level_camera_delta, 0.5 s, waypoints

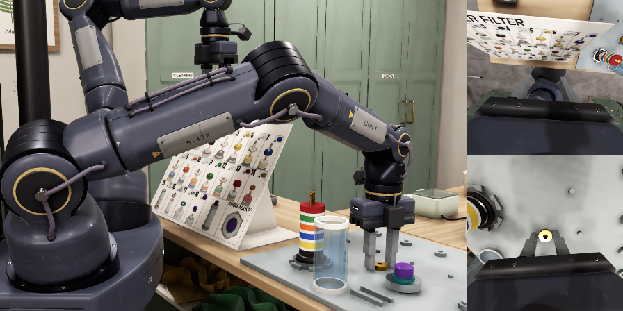R 274 338 934, 0 100 0, 94 0 33, 34. L -41 41 1191, 0 100 0, 57 0 -82, 59. Base. Camera 365, 0 15 99, 100 0 0

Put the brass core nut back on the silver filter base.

R500481500500500500466 L500500500500500500500 B500500500
